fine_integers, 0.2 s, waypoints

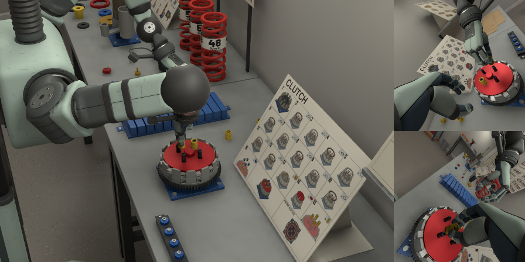R 377 -66 153, 0 -1 -100, 25 97 -1, 11, tips 13 27 104, 20 51 106, 5 51 105, -9 36 47. L 420 70 193, -2 -18 -98, -64 76 -12, 30, tips 12 -18 104, 20 -61 106, 6 -61 105, -8 -34 55. Base. Camera 7 -1276 1054, 27 78 -57, 94 -33 -1
37732,-6573,15299,-4024,-31142,159,1098,1264,2707,10427,1998,5059,10583,530,5070,10533,-902,3596,4693,41984,7020,19253,10336,-28660,2499,3012,1216,-1785,10434,1971,-6052,10571,555,-6061,10514,-823,-3353,5537,0,0,0

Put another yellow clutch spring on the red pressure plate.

38070,-3233,14737,-4036,-31157,75,0,1438,4096,9952,1847,4276,10333,500,4371,10231,-910,3602,4681,41988,7065,19243,10332,-28659,2502,2983,1232,-1818,10435,1968,-6003,10570,550,-6009,10512,-822,-3353,5515,-1,0,-1
